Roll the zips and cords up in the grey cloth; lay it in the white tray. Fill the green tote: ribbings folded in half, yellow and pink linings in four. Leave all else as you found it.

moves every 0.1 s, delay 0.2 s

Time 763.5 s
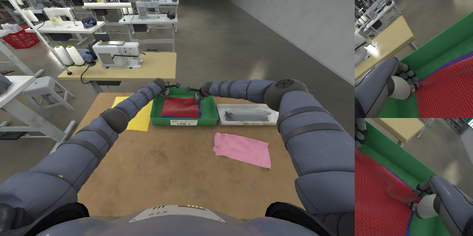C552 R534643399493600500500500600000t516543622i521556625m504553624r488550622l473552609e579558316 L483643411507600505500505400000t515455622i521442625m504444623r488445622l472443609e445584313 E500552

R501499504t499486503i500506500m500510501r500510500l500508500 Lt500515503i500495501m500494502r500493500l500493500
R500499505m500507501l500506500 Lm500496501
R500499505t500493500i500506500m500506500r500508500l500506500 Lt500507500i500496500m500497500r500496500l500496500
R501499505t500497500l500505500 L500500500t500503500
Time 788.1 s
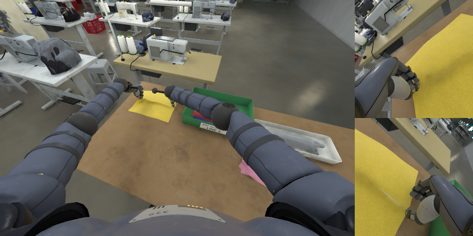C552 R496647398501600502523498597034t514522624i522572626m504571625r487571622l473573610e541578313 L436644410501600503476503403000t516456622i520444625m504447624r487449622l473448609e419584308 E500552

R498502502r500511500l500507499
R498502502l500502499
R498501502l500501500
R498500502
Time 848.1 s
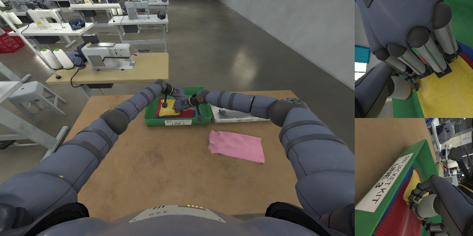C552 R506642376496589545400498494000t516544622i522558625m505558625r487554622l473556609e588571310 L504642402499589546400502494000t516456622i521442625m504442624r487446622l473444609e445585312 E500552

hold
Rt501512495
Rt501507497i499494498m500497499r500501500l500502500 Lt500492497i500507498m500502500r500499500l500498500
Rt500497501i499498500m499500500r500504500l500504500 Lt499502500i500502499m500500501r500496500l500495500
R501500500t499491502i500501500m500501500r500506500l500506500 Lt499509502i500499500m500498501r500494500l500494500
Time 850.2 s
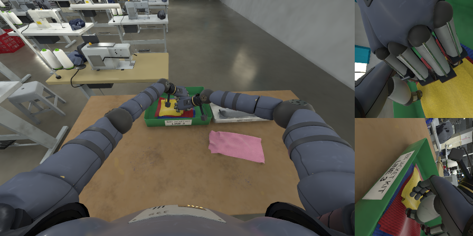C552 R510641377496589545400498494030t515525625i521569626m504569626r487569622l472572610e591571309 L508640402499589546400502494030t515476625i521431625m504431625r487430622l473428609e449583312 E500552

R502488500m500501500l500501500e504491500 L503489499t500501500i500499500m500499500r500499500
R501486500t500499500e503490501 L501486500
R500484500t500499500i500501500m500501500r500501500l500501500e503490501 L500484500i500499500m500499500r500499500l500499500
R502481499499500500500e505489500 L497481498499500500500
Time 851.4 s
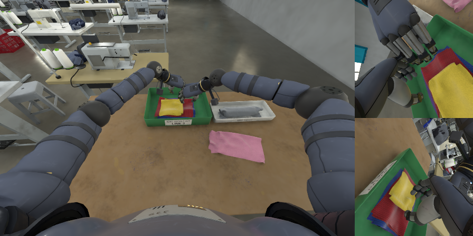C552 R519616374496594533400498494042t515519625i521576626m504575626r487576622l472578610e599557307 L498616392500594534400502494042t515482625i521425625m504424626r487424622l472422609e428576314 E500552

R519488494490500499500t500497500i500502500m500502500r500502500l500502500 L470488474489500499500t500503500i500497500m500497500r500497500l500498500
R517491495491500499500t500495500i500504500m500504500r500504500l500504500 L472491476490500500500t500505500i500496500m500496500r500496500l500496500
R515493495492500500500 L476493480492501500500t500503500
R511496496493500500500t500496500i500504500m500504500r500504500l500504500 L483495485493501499500t500504500i500497500m500497500r500497500l500497500
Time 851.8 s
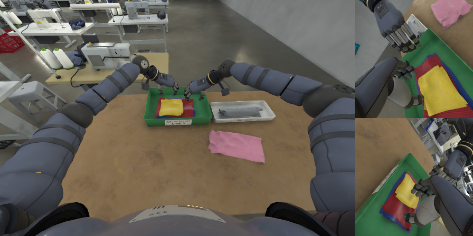C552 R527611371497598518400498494052t515513625i521580626m504580626r487581622l472583610e602555306 L484611379501598518400502494053t515487625i521419625m504419626r487419622l472416609e415575310 E500552

R508498498495500500500 L488497490495500500500
R504499499 L494499495
L498500498499500500500
hold
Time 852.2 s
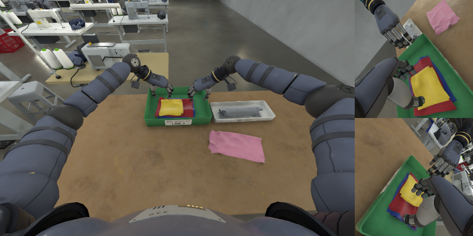C552 R530610369497599512400497494058t515511625i521583626m504583626r487584622l472586610e602555305 L480610376501599513400502494058t515490625i521417625m504417626r487417622l472414609e410575308 E500552

hold
B500500499
B500500490
L500500500 B500500473
R502500500 L502500500 B500500455
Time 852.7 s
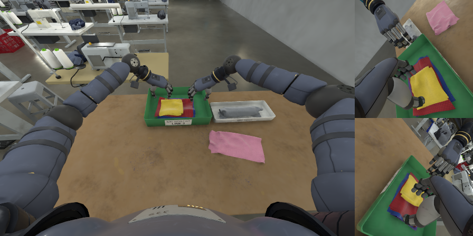C552 R530610369497599512400497494058t515511625i521583626m504583626r487584622l472586610e603555305 L480610375501599512400502494058t515490625i521417625m504417626r487417622l472414609e411575309 E500552

R504500500500500500500 B500500442
R504500500 B500500438
R502500499 B500500441
B500500452
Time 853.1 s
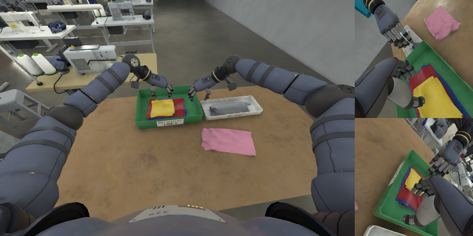C552 R531610369497599512400498494058t515511625i521583626m504583626r487584622l472586610e604555303 L480610375502599512400502494058t515490625i521417625m504417626r487417622l472414609e413575310 E500552

B500500467
R497499500 B500500486
L497500500
R497500501
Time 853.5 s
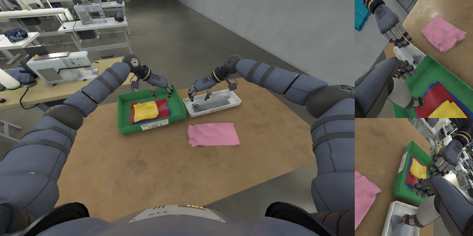C552 R531610369497599512400498494058t515511625i521583626m504583626r487584622l472586610e602555305 L480610376501599512400502494058t515490625i521417625m504417626r487417622l472414609e410575308 E500552

hold
hold
hold
R505500496 L504500495
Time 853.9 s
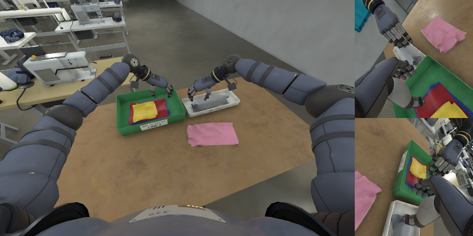C552 R530610369497599512400498494058t515511625i521583626m504583626r487584622l472586610e602555305 L480610375501599512400502494058t515490625i521417625m504417626r487417622l472414609e411575308 E500552

R509500491499500500500 L508500489499500500500
R515500486 L514500483
R521501481498499500500 L520501478498500500500
R529502476498499500500 L528502474498499500500
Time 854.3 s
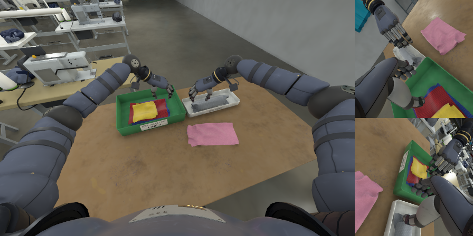C552 R533610367497599511400498494058t515511625i521583626m504583626r487584622l472586610e606555303 L482610372501599512400502494058t515490625i521417625m504417626r487417622l472414609e410576307 E500552

R533504472497499500500 L533502472497499500500
R534505469497500500500e528498473 L537503472497500500500
R533507468497500500500 L539504475497500499500
R532508468497500499500 L539506481497500499500
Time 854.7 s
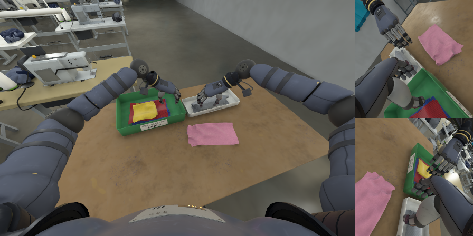C552 R545611356497600508400498493058t515511625i521583626m504583626r487584622l472586610e618555292 L494611361501600508400502493058t515490625i521417625m504417626r487417622l472414609e412578308 E500552

R531510467496500499500 L539507486497500500500
R531512467496500500500 L540511491497500500500e528502508
R530515467497500500500 L540514495497500499500
R526518470497499500500 L540518497
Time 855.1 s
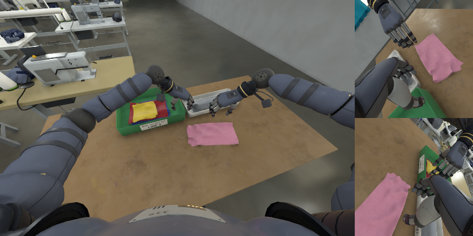C552 R559615342498600504400498494058t515511625i521583626m504583626r487584622l472586610e628556279 L511613353501600504400502493058t515490625i521417625m504417626r487417622l472414609e423580311 E500552

R521520474 L540521498498500500500
R512522483498500500500 L535523498
R503522490 L529524498
R496521494 L522523498
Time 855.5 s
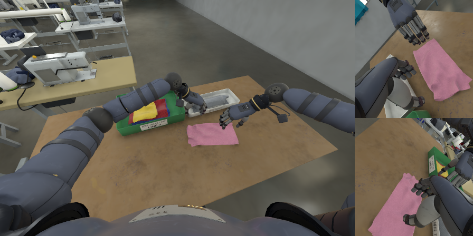C552 R569623330497600501400498493058t515511625i521583626m504583626r487584622l472586610e633557269 L528622352501600500400501493058t515490625i521417625m504417626r487417622l472414609e438583313 E500552

R492518495 L516520498
R492514497e498500505 L510516498
R494510498e498501504 L507512499
R497505499e499501502 L503506500
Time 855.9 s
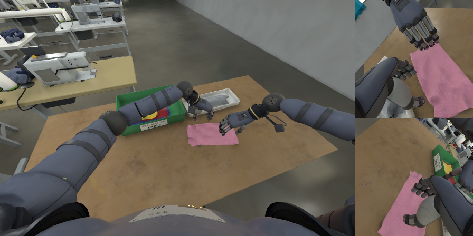C552 R567632327498600500400498493058t515511625i521583626m504583626r487584622l472586610e632559270 L537631351502600500400501493058t515490625i521417625m504417626r487417622l472414609e445587311 E500552

hold
L500500499
R499499500
L500500500
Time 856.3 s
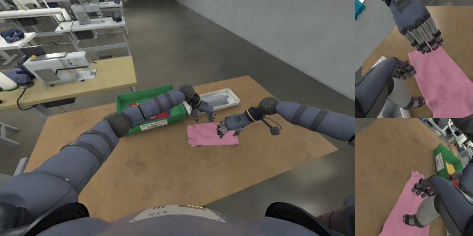C552 R566633327498600500400498493058t515511625i521583626m504583626r487584622l472586610e632559270 L538633351502600500400502493058t515490625i521417625m504417626r487417622l472414609e446587311 E500552

R497501500 L502501501
R495502500 L505502502
R492503500 L509503502
R489504501 L511504502
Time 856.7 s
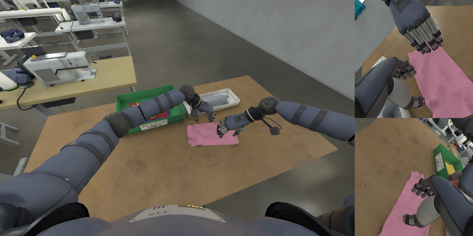C552 R565634327498600500400498493058t515511625i521583626m504583626r487584622l472586610e632560271 L539634351502600500400502493058t515490625i521417625m504417626r487417622l472414609e447587311 E500552

R486507501 L513506502e513493502
R484509501 L515509503e515490503
R483512501 L516512504e518491502
R484515501 L516515503e520494500
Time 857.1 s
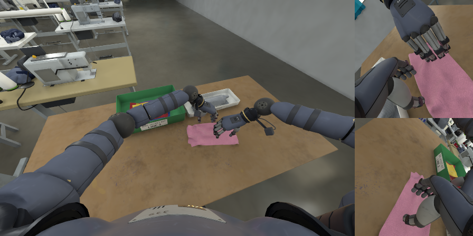C552 R560636327498600500400498493058t515511625i521583626m504583626r487584622l472586610e630561274 L544636352502600500400502493058t515490625i521417625m504417626r487417622l472414609e453585311 E500552

R486516501 L514516503e519494499
R489517501 L511517502e518496499
R492516501 L508516502
R495514501 L505514501
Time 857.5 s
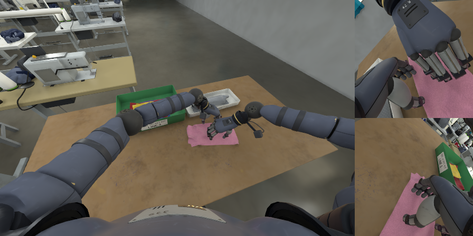C552 R554643328498600500400498493058t515511625i521583626m504583626r487584622l472586610e626565279 L550643354502600500400502493058t515490625i521417625m504417626r487417622l472414609e461583311 E500552

R498512501 L502512500
R499511500 L500511500
R500508500 L500508500
R500506500 L500506500
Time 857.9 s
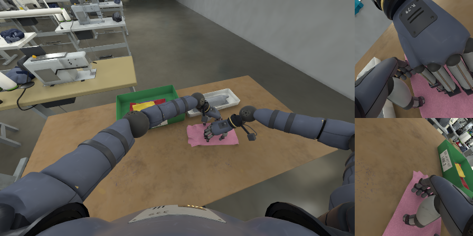C552 R552648328498600500400498493058t515511625i521583626m504583626r487584622l472586610e625567281 L552648354502600500400502493058t515490625i521417625m504417625r487417622l472414609e465585309 E500552

L500503500
hold
Lt501499500
hold
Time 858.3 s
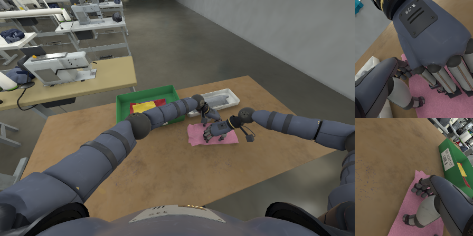C552 R552650328498600500400498493058t515510625i521583626m504583626r487584622l472586610e625568281 L553650354502600500400502493058t515490625i521417625m504417626r487417622l472414609e466585309 E500552

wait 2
R501503500 L500503500
hold
Rt500501500m500499500r500497500l500497500 Li500501500r500502500l500503500
Rt500506500i500498500m500498500r500494500l500493500 L500504500t501494500i499503500m500502500r500506500l500506500
Rt500510499i500495499m500497499 Lt501489499i499506500m500503499
R500504500t501514499i500494500m500496499 Lt501485499i499507500m500504500
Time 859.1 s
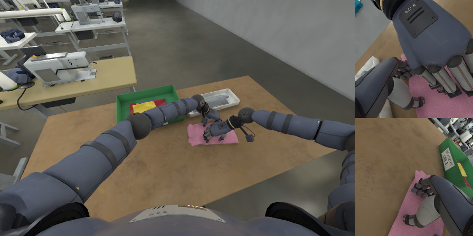C552 R552650329498600500400498493058t515510624i521583626m504583626r487581622l473583610e625568281 L553650354502600500400502493058t515490624i521418625m504417625r487419622l473418610e467585309 E500552

Rt501515498i500493499m500496499r500497500l500498500 Lt501484498i500508499m500505499r500503500l500503500
R500503500t501514499i500494500m500495500r500496500l500497500 Lt501487498i500507499m500506499r500505500l500504500
Rt501509499i500495500m500495500r500495500l500496500 Lt501494500m500505500r500506500l500506500
Rt500503500m500496500r500495500l500495500 L499503500t500499500i500503500m500504500r500506500l500506500
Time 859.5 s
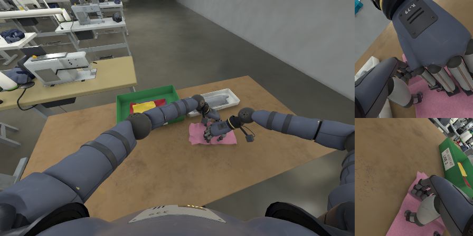C552 R552650329498600500400498493038t515524623i521576625m504578625r487577622l473578610e624568281 L553650354502600500400502493036t515475623i521426625m504423624r487424622l473422609e466585309 E500552

R500503500t500499501m500496500r500495500l500495500 Lt500503501r500505500l500505500
Ri500498500r500495500l500495500 L499504500m500503501r500504500l500504500
R501504500t500498501 Lt500504501
Rm500499500r500497500l500497500 Lt500504501r500502500l500502500
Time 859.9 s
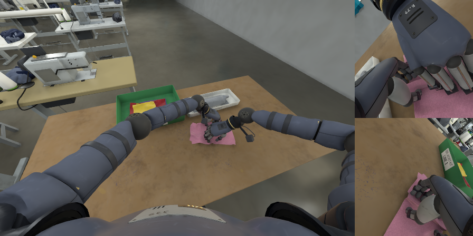C552 R552650329498600500400498493031t516527623i521573625m504573625r487570622l473572610e624568281 L553650354502600501400502493031t515473623i521429625m504426625r487431622l473429609e466586309 E500552

Rt499497501m500499500 Li500500501
Rt499496501i500501500m500500501r500501500l500501500 Lt500504501i500499501m501500500r500499500l500499500
Rt499493501i500502500m500502500r500505500l500505500 Lt500506501i500497501m500498500r500494500l500495500
Rt499492501i500503500m500503500r500508500l500508500 Lt500507501i500496500m500497500r500492500l500492500
R501504500t499491501m500503500 L498505501t500507501i500495500
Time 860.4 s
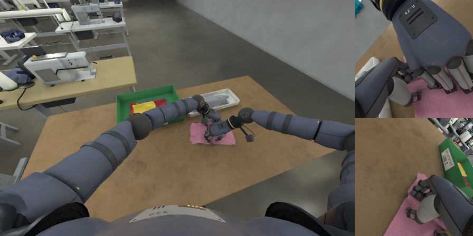C552 R552650329498600500400498493031t515527623i521573625m504572625r487569622l473571610e625568281 L553650354502600501400502493032t515475623i521429625m504427625r487431622l473429609e467586309 E500552

Rt500490501 Lt500508501m500498500
Rt500490501 Lt500508501i501497500
Rt500490501 L498504500t500509501i501498500
Rt500495501r500497500l500498500 Lt500504501r500502500l500502500
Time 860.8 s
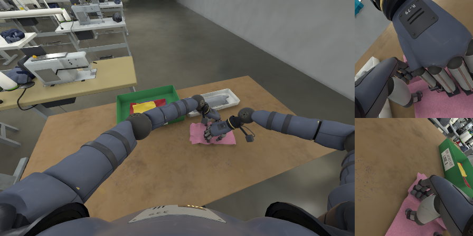C552 R552650329498600500400498493038t515522624i521575625m504575625r487576622l473578610e624568281 L553650354502600501400502493038t515478624i521425625m504425625r487425622l473423609e467586309 E500552

Rt500503500i500498500m500499500r500494500l500494500 Lt501496500i500502500m500501500r500505500l500505500
R502503500t500509499i500496499m500498499 Lt501490499i499505500m500502500
Rt501511498i500495499m500497499 L499505501t502485497i499508499m500504499
R500504500t501512498i500495499m500497499 L500504501t502484497i500508499m500504499
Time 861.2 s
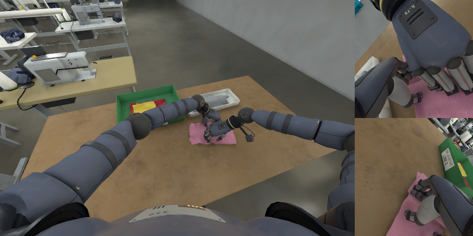C552 R553650329498600500400498493036t515522624i521574625m504574625r487571622l473573610e625568281 L553650354502600500400502493038t515478624i521425625m504425625r487429622l473426609e466585309 E500552

Rt501512498i500494500m500496500r500499500l500499500 Lt501488497i500508498m500505499r500502500l500502500
Rt501508499r500498500l500498500 Lt500496499i500505499m500503500r500503500l500503500
Rt500503500m500497500r500497500l500497500 L498504500t499502501i500502500r500504500l500504500
R501503500t500499501m500497500r500496500l500496500 Lt499505502i500499501
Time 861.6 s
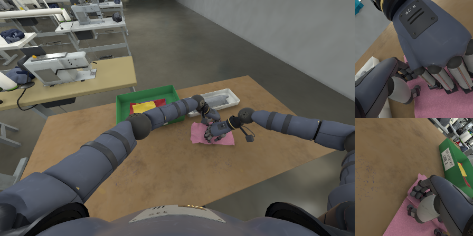C552 R552650329497600500400497493017t516537622i521567624m504570624r487569622l473571610e624568281 L553651354502600500400502493016t516463621i521433624m504430624r487431622l473429609e466586309 E500552

Rt499496501r500496500l500496500 Lt499506502m500500501l500502500
R502504500t499495502i500500501 Lr500502500l500502500
Rm500500501l500498500 L499505500t500504502
Rt500495502i500501501 Lt500504502
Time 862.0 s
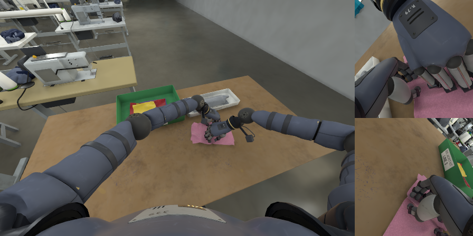C552 R552651329497600500400497493017t516535622i521566625m504568624r487565622l473567610e624569281 L553650354502600501400502493020t515467623i521433624m504430624r487434622l473432610e466586309 E500552

Rt500494501r500501500l499501500 Lt500505502i500498501r500499500l499500500
Rt500492501i500502500m500501500r500504500l499504500 L499505501t500507501r500497500l500497500
Rt500491501i500503500m500502500r500505500l500505500 Lt500508501r500495500l500496500
Rt500491501r500505500l500504499 L498504501t500509501l500496500
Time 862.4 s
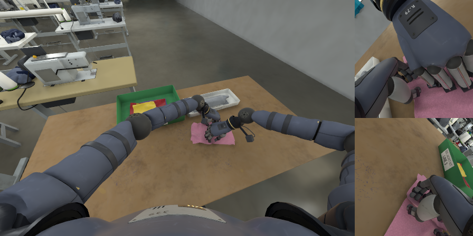C552 R552650329497600500400497493020t515533623i521567625m504568625r487565622l472567610e625568281 L553650354502600501400502493021t515467623i521432625m504430625r487434622l472432610e467586309 E500552

R501505500t500491502 Lt500509501i500498500
Rt500494502r500498500l500498500 Lt500505501i500500501m500502500r500501500l500501500
Rt500500501i500499500m500499500r500494500l500495500 L499505500t500498500i500501500m500501500r500506500l500505500
Rt500505499i500496499 Lt501492499i500504500
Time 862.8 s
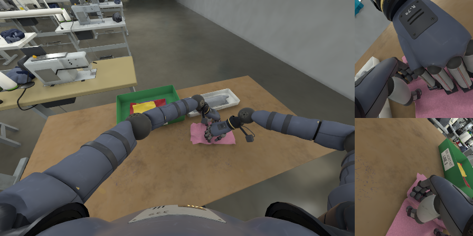C552 R552650329497600500400498493024t516529623i521569625m504569625r487570622l472571609e624568281 L553650354502600500400502493027t515473624i521432625m504430625r487430622l472429610e467586309 E500552

Rt500508498i500494499m500497499 Lt501488498i500505499m500502500
Rt501510497i500494499m500497499 Lt502488497i500506498m500502499
Rt501513496i500493498m500496499l500499500 Lt501489497i500508498m500504499r500501500l500502500
Rt501510497m500496500r500499500 Lt501490497i500508498m500504499r500502500
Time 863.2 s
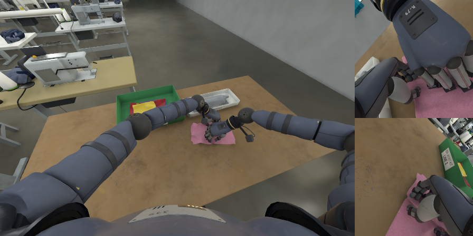C552 R552651329497600500400497493012t516538621i521563624m504566624r487564622l473566609e624568281 L553650354502600500400502493013t516462622i521436624m504433624r487436622l473433610e466586309 E500552

Rt501507498i500495499r500498500l500498500 Lt501490497l500502500
Rt500505499m500497500l500498500 Li500507499m500503500l500502500
R502504499i499496500r500498500l500498500 Lt500495498m500502500r500502500l500503500
Rt500504499m500498500r500498500l500498500 Lt500498499i500504499
